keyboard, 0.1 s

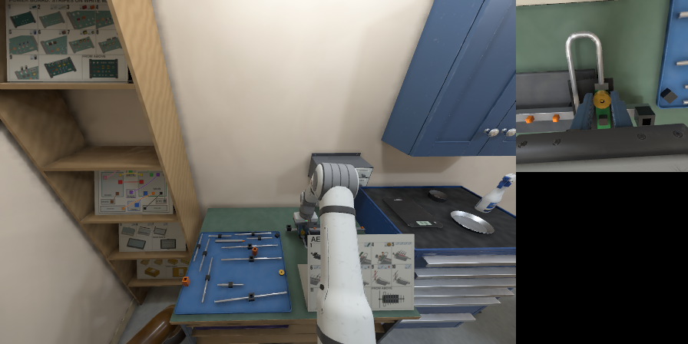R 238 741 628, 0 100 0, -100 0 -5, 24. Base. Camera 1619, 0 51 86, 100 0 0

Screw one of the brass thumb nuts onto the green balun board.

> z15
